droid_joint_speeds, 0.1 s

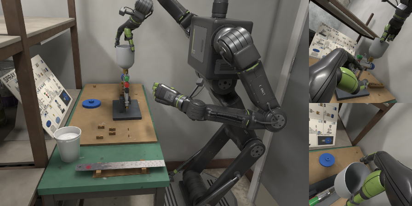R joints 134 21 -116 114 -82 96 -47, 423 -125 336, 2 -3 -100, 60 -80 3, 96, tips 15 -12 123, 23 104 125, 6 106 125, -10 40 66, -22 39 59. L joints -34 17 0 134 104 -41 -19, 277 63 197, 7 -98 -16, -92 0 -39, 14, tips 16 -26 124, 15 -67 125, 7 -44 73, -10 -40 66, -22 -39 60. Torso joints 455. Base. Camera 477 998 534, -17 -90 -40, -98 17 4

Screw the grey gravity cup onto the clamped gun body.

[-0.06, 0.80, 0.19, 0.61, -0.80, -0.79, -1.69, 0.00, 0.000, 0.000, 0.000, 0.000, 0.000, 0.000, 0.000, 0.000, 0.000, 0.000, 0.000, 0.000, 0.000, 0.000, 0.000, 0.00, 0.00, 0.00, 0.00, 0.00, 0.00, 0.00, 0.85, 0.000, 0.000, 0.000, 0.000, 0.000, 0.000, 0.000, 0.000, 0.000, 0.000, 0.000, 0.000, 0.000, 0.000, 0.000, 0.000, 0.000, 0.000, 0.00]
